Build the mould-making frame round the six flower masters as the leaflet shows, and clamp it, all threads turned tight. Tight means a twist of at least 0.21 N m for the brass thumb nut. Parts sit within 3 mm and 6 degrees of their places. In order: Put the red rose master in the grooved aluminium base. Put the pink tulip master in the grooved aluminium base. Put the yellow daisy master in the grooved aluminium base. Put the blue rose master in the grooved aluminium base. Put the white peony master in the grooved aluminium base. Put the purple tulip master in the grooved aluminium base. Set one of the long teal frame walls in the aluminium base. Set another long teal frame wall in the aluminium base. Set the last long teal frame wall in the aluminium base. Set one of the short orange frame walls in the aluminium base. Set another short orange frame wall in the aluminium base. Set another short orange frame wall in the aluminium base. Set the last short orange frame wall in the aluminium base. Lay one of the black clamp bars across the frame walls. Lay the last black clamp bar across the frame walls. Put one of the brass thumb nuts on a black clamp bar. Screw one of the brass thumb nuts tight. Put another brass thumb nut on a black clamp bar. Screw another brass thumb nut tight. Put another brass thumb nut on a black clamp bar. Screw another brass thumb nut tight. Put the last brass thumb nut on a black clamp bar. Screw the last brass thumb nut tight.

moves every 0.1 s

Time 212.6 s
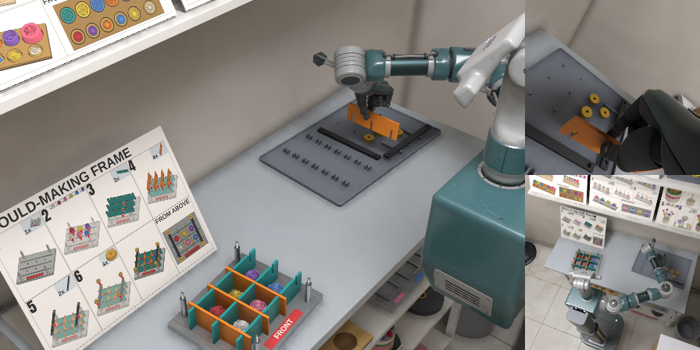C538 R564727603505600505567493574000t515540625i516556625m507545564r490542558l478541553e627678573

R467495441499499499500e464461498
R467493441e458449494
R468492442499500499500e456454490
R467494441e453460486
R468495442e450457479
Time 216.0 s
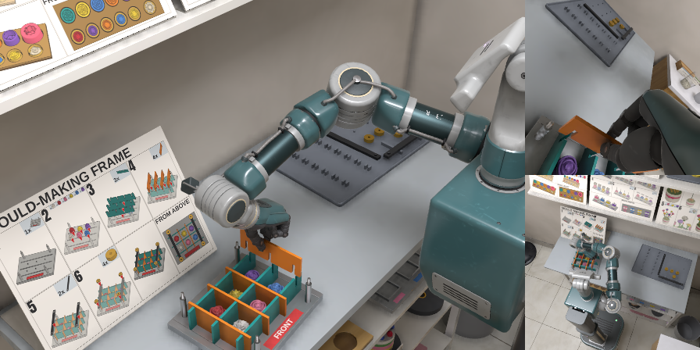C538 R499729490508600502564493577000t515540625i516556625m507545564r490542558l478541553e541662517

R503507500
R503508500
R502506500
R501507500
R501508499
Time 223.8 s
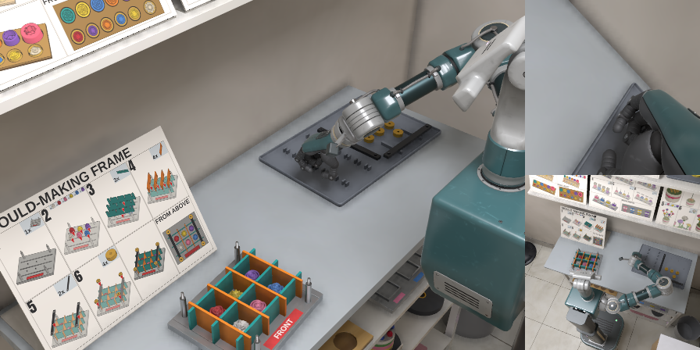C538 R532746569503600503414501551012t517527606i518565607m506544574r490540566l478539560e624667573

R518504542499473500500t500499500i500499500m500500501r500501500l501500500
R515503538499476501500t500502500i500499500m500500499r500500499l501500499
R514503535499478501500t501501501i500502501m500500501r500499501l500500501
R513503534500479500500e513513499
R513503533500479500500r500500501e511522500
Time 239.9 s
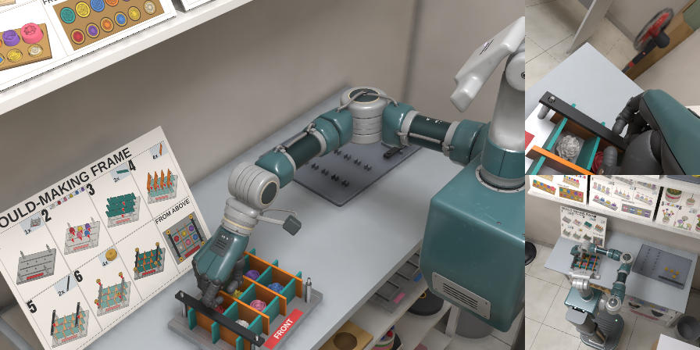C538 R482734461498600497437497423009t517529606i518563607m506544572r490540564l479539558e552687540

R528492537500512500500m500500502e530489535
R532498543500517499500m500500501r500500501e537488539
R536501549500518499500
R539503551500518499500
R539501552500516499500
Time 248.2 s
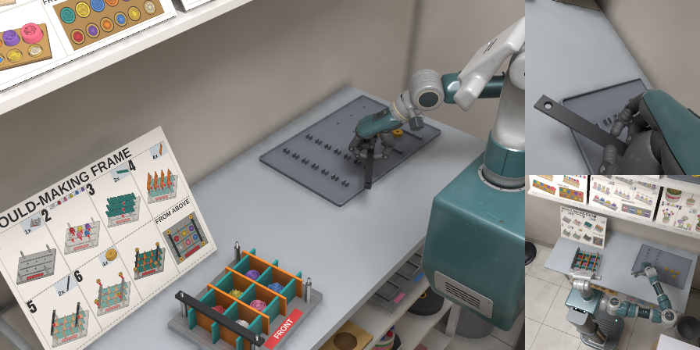C538 R560737568498600500401498514004t518532607i518559608m507545564r490543557l478542552e668682558

R463494446499480500500m500500499r500500499e467503521
R463493446500480500500l500500499
R463494446500480501500
R463494447500480501500
R463494447499480501500
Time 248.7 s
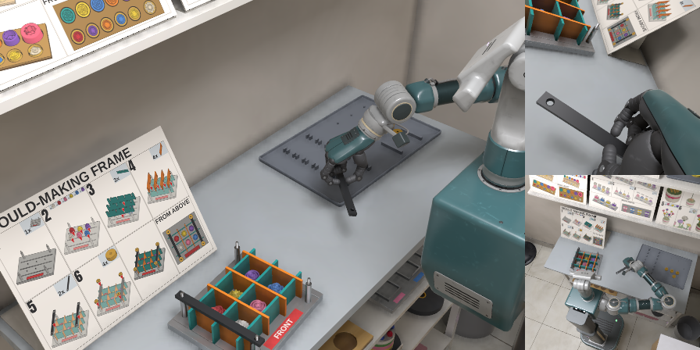C538 R541735541498600499402498478004t518532607i519559608m507545563r490543556l478542551e647685569

R462493447499480501500
R462493447500480501500
R462494446500480501500e438502506
R463494446500480501500e437501501
R463494447500480501500t499505497i501494497m500501500e435501495
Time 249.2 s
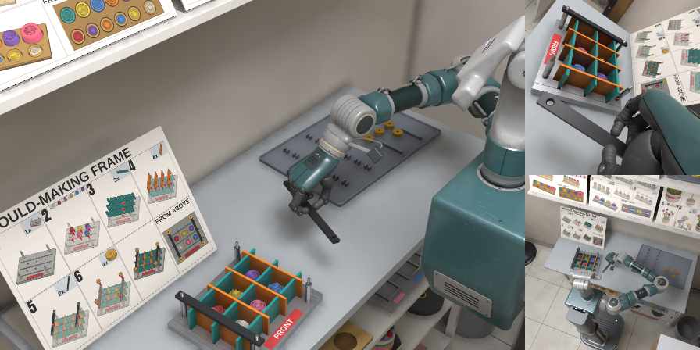C538 R522732515498600498416497445004t518532607i519559608m507545563r490543556l478542551e614687573

R464494448500479501500t499506497e436503490
R468496454500476501500t499507497i501493497e443502487
R473499461499476501500i501492496
R476504465499484501500t501508496
R478510466
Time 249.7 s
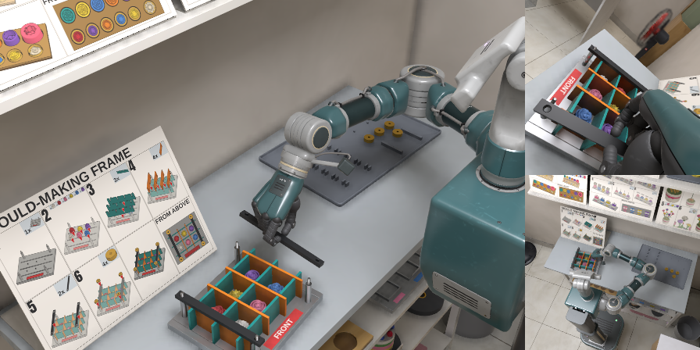C538 R506731493498600496440496420005t517532607i518559608m507545563r490543556l478542551e586689567

R484515475
R492517486
R498512495
R500505498
hold
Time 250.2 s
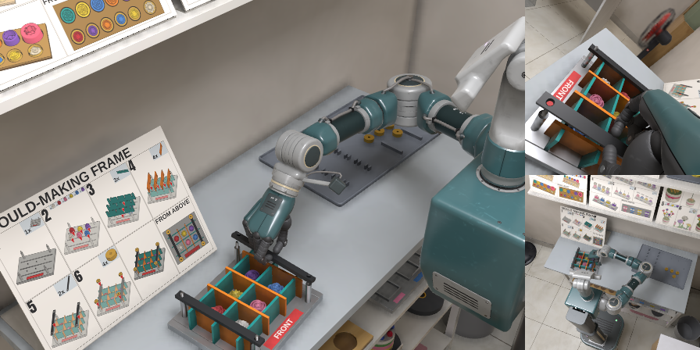C538 R503737489497600496440495420005t518532607i518559608m507545563r490543556l478542551e579692563

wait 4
R501500499
hold
hold
hold
R499500498504499497500
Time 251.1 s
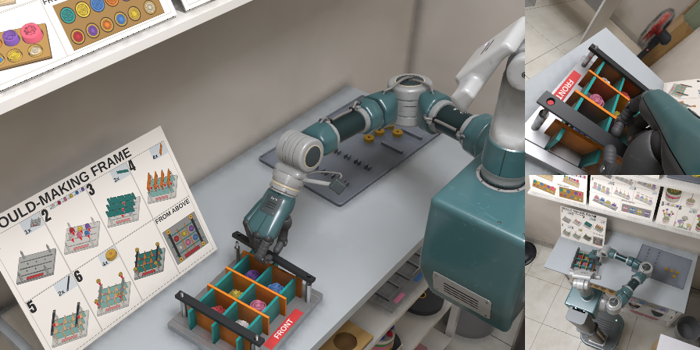C538 R503737489497600496440495420005t518532607i518559608m507545563r490543556l478542551e579692563

R499500498507498494500
R498500498509497491500
R498500498511497489500
R498500498510498490500e480483488
R499500498507498493500t499508496i501493497
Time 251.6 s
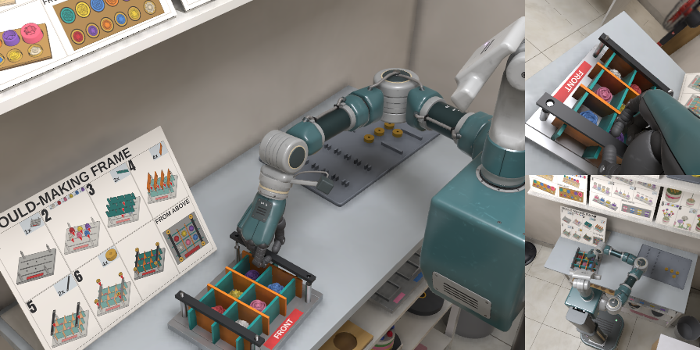C538 R503738489512599511444516419005t518532607i518559608m507545563r490543556l478542551e569686558

Rt499505497i501495498
Rt499504497i501496498l501500501
R500500499501500500500m500499501r500500501
Rt500504498m500499502l501499501
Rr500500501
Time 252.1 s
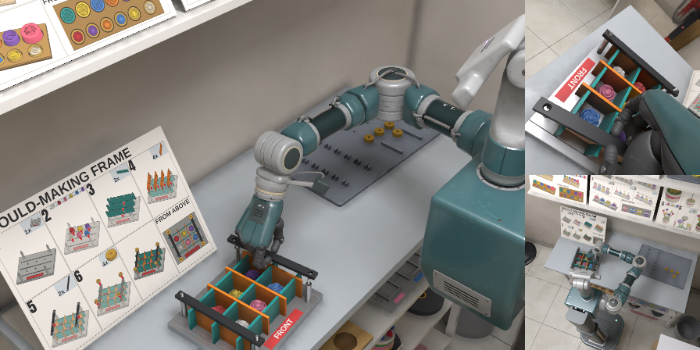C538 R503738489515598515446521419004t517533607i518559608m507545564r490543557l478542552e567684556

R501499498499501500500
R501500499497503501500
R501500499494506502500
R501501499494506502500
R501501499495505502500
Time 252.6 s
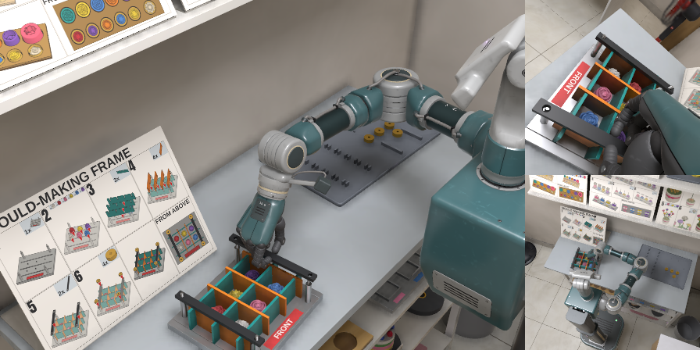C538 R503738489514599507440514421004t517533607i518559608m507544565r490543557l479541552e571686558

R500503498
R500505498
R500507498
R500508499
R500508499
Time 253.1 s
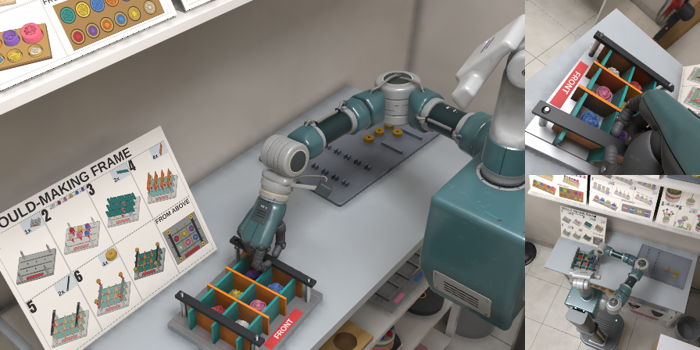C538 R503741489513599505438512422004t517533607i518559608m507544565r490543557l479541552e572689559

R501507499
R500505498t501504498
hold
Ri501495497
Ri501496498
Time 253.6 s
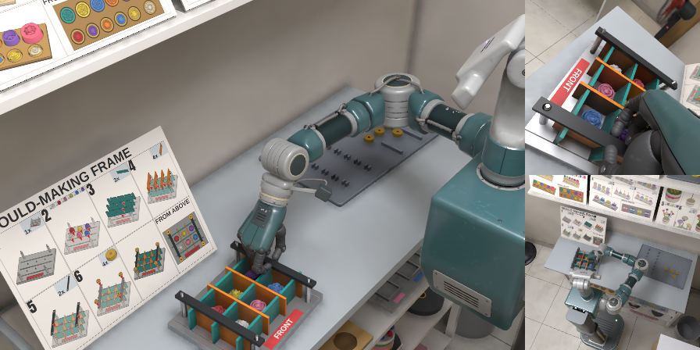C538 R503742489513599505438512422004t517532607i519559608m507544565r490543557l479541552e572690559

Rt500503498i500497498
Rt500501500i500499500
Rt500499500i500501500
Rt500498500
Rt500497500i500503500
R501501499t500496500i499505500m500500501r500499501l500500501
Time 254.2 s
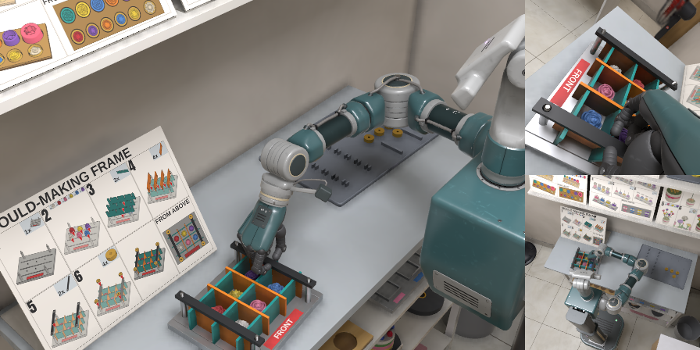C538 R503742488513599505438512422007t517530607i519560608m507544565r490543557l479541552e572690559

Rt500496500i499506500m500499505r500498504
Rt500498500m500500506r500499504l500498505
Rm500500506
Rm500500504r500500502l500500503
Rm500500503r500500502l501500502
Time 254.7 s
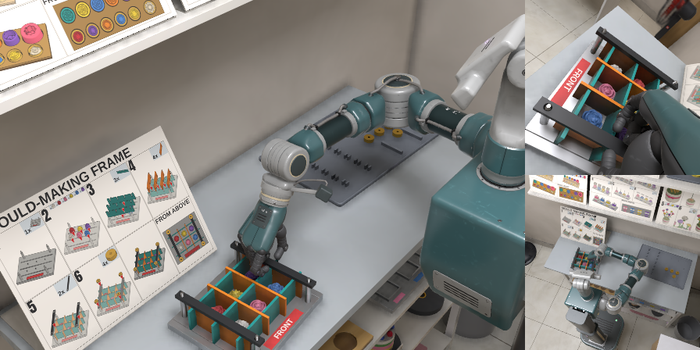C538 R503743489513599505438512422013t517527607i518566608m507544572r490541562l478539557e572690559

Rt500500499r500500502
Rr500500502l500500502
Rr500500502l500500502
hold
R500498499r500499501
R500492499r500499501
R500485499
